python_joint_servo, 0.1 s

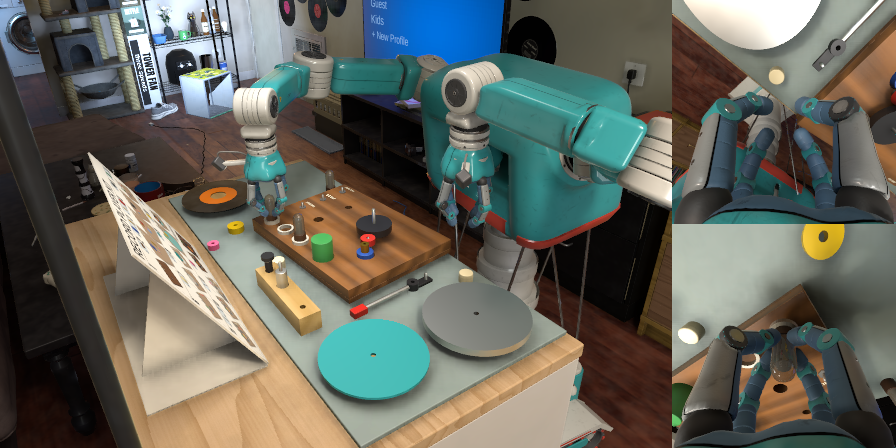R joints 105 29 -78 61 -78 92 31, 570 -70 73, 0 1 -100, -92 -39 0, 14, tips 0 -13 121, 13 0 122, 0 14 122, -14 0 122. L joints 100 80 -60 133 -62 95 84, 325 240 137, 0 -1 -100, 100 9 0, 32, tips 0 23 123, 22 0 123, 0 -22 123, -23 0 123. Torso joints 275. Base. Camera 823 894 584, -33 -81 -49, -91 41 -6
right.servo_j([1.836, 0.510, -1.368, 1.059, -1.367, 1.606, 0.533])
right.gripper.move(0.014)
right.move_thumb(0.000, -0.013, 0.121)
right.move_index(0.013, 0.000, 0.122)
right.move_middle(0.000, 0.014, 0.122)
right.move_ring(-0.014, 0.000, 0.122)
left.servo_j([1.744, 1.390, -1.048, 2.322, -1.079, 1.661, 1.463])
left.gripper.move(0.032)
left.move_thumb(0.000, 0.023, 0.123)
left.move_index(0.022, 0.000, 0.123)
left.move_middle(0.000, -0.022, 0.123)
left.move_ring(-0.023, 0.000, 0.123)
torso.move(0.275)
base.move(0.000, 0.000, 0.000)

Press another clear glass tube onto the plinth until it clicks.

right.servo_j([1.837, 0.511, -1.367, 1.057, -1.366, 1.608, 0.532])
right.gripper.move(0.000)
right.move_thumb(0.000, -0.007, 0.117)
right.move_index(0.002, 0.000, 0.115)
right.move_middle(0.000, 0.004, 0.116)
right.move_ring(-0.004, 0.000, 0.116)
left.servo_j([1.743, 1.389, -1.049, 2.322, -1.080, 1.661, 1.464])
left.move_index(0.023, 0.000, 0.123)
left.move_middle(0.000, -0.023, 0.124)
left.move_ring(-0.022, 0.000, 0.124)
base.move(0.000, 0.000, -0.001)
